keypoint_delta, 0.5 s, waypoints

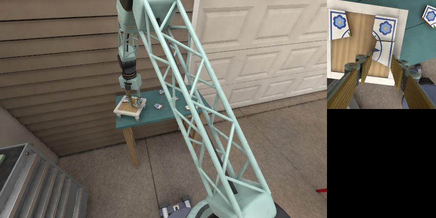R -214 679 758, 0 100 0, 97 0 -23, 46. Camera 800, 0 69 72, 100 0 0

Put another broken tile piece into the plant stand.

R500508500510499497490500502
